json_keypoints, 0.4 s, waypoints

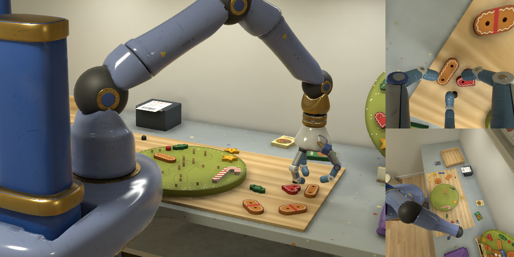R 474 -348 42, 0 0 -100, -10 100 0, 48, tips 0 -32 132, 28 16 133, -28 16 133. Base. Camera -1008 -715 650, 86 41 -30, 43 -90 2
{"arm": {"points": [474.6, -347.4, 162.3, 477.4, -381.7, 42.5, 470.9, -314.2, 42.2], "thumb": [0.0, -31.8, 132.4], "index": [27.7, 16.2, 133.0], "middle": [-27.6, 15.9, 132.8]}, "base": [0.0, 0.0, 0.000]}

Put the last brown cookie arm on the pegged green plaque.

{"arm": {"points": [476.8, -345.3, 130.5, 479.4, -379.2, 10.4, 473.8, -311.3, 10.5], "thumb": [0.0, -32.3, 132.9], "index": [27.7, 16.3, 132.9], "middle": [-27.4, 16.4, 132.7]}, "base": [0.1, 0.1, 0.000]}
